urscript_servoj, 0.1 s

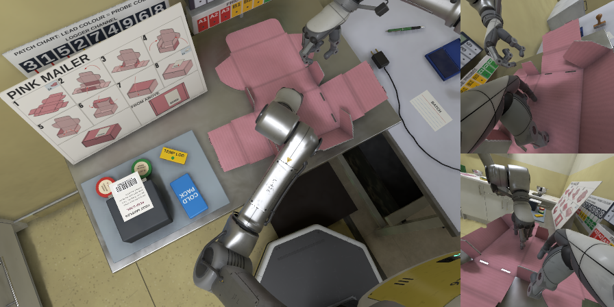R joints 63 33 -61 58 117 -77 -57, 657 -117 81, -35 7 -93, 2 100 7, 20, tips 16 26 122, 17 76 124, 7 47 80, -11 43 71. L joints 22 17 -43 107 22 -72 11, 557 11 17, 0 0 -100, -71 71 0, 46, tips 12 -8 133, 16 -94 134, 7 -47 80, -11 -43 71. Torso joints 883. Base. Camera 260 298 975, 26 -10 -96, -37 -93 0
servoj([1.1064, 0.5746, -1.0706, 1.0069, 2.0478, -1.3357, -1.0029]) # right
rq_move(206) # right
set_thumb([0.016, 0.026, 0.122]) # right
set_index([0.017, 0.076, 0.124]) # right
set_middle([0.007, 0.047, 0.080]) # right
set_ring([-0.011, 0.043, 0.071]) # right
servoj([0.3867, 0.2988, -0.7591, 1.8701, 0.3838, -1.2555, 0.1931]) # left
rq_move(141) # left
set_thumb([0.012, -0.008, 0.133]) # left
set_index([0.016, -0.094, 0.134]) # left
set_middle([0.007, -0.047, 0.080]) # left
set_ring([-0.011, -0.043, 0.071]) # left
set_torso([0.883])
set_base([0.000, 0.000, 0.0000])

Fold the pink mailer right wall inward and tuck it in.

servoj([1.1044, 0.5660, -1.0702, 0.9907, 2.0397, -1.3325, -1.0158]) # right
set_thumb([0.016, 0.025, 0.122]) # right
set_middle([0.007, 0.047, 0.079]) # right
servoj([0.3760, 0.3028, -0.7641, 1.8518, 0.3893, -1.2279, 0.1767]) # left
rq_move(179) # left
set_thumb([0.013, -0.011, 0.133]) # left
set_index([0.018, -0.090, 0.135]) # left
set_middle([0.007, -0.047, 0.081]) # left
set_ring([-0.011, -0.044, 0.072]) # left
set_base([0.000, 0.000, 0.0004])
